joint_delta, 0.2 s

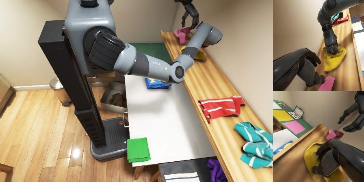R joints 59 14 -34 67 70 -79 -42, 641 50 1194, 0 1 -100, 8 100 1, 39, tips 17 19 124, 26 74 125, 6 75 125, -15 74 121. L joints 99 68 -98 81 132 -50 -36, 673 222 1312, 0 0 -100, -56 83 0, 40, tips 17 -19 123, 26 -75 124, 6 -75 124, -15 -75 121. Torso joints 912. Base. Camera 73 -601 1721, 19 61 -77, 97 -24 5

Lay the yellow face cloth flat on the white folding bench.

R501498498493500500500501t500500500i500501500m500500500r500501500 L499498501496501498498501t500500500i500500500m500500500r500500500 B500500500
